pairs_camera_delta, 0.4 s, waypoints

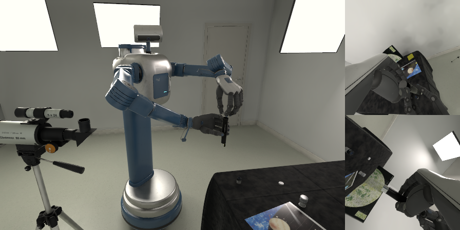R 289 99 1026, 61 26 -75, 79 -19 58, 24, tips 22 41 177, 29 86 178, 6 87 178, -17 88 173, -39 84 155. L 283 -16 978, 1 95 32, -46 -28 84, 27, tips 21 -40 176, 29 -86 178, 6 -90 178, -17 -82 173, -39 -85 155. Camera 765, -1 -95 -32

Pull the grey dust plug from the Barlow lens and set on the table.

R: position x=-6 y=-3 z=-5 rotation rx=+0.1 ry=-0.3 rz=+0.0 grip=-15 thumb thumb_x=+0 thumb_y=+10 thumb_z=-2 index index_x=+0 index_y=-5 index_z=-1 middle middle_x=+0 middle_y=-4 middle_z=-1 ring ring_x=-1 ring_y=-2 ring_z=+0 little little_x=+0 little_y=+1 little_z=+0 | L: position x=+57 y=-18 z=+30 rotation rx=+0.1 ry=+0.0 rz=+0.0 grip=-15 thumb thumb_x=+0 thumb_y=-5 thumb_z=-1 index index_x=+0 index_y=+3 index_z=-1 middle middle_x=+0 middle_y=+2 middle_z=-1 ring ring_x=+0 ring_y=+0 ring_z=+0 little little_x=+0 little_y=+0 little_z=+0
